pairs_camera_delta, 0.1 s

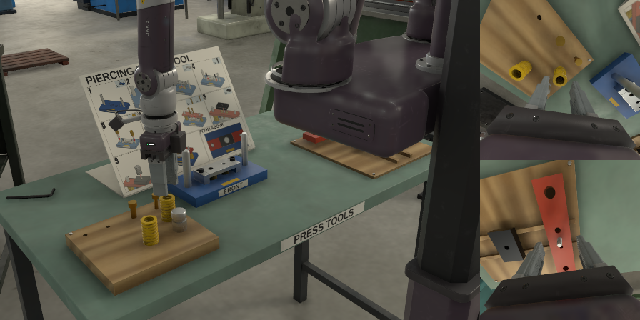R 279 -130 1592, 1 91 42, -62 -32 71, 64. L -151 49 1130, 3 91 42, 29 -41 87, 42. Base. Camera 594, -2 -91 -42

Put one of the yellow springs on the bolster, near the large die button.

R: position x=+0 y=+0 z=+0 | L: position x=+0 y=+9 z=+4 | base forward=+0 left=+0 turn_left=+0.0
